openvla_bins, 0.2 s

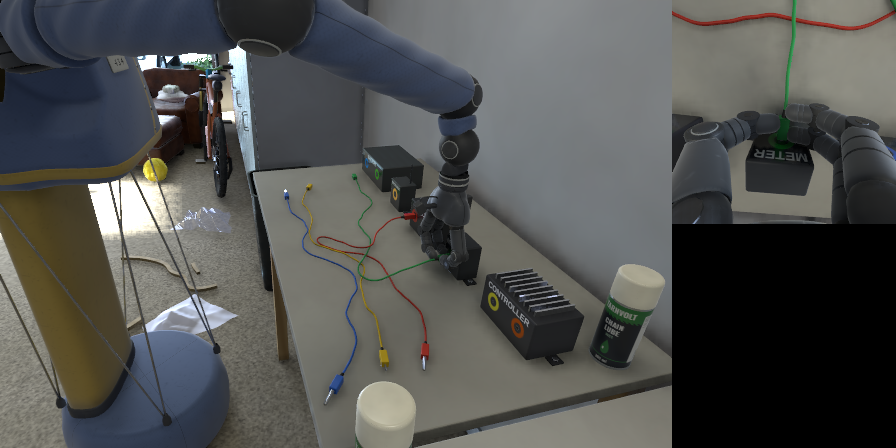R 234 81 987, -3 89 46, -31 -45 84, 5, tips 0 -15 158, 15 11 159, -15 13 160. Base. Camera 571, 1 -88 -47

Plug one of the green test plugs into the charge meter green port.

132 127 128 128 128 128 0 128 128 128 128 128 128 128 128 128 128 128 128
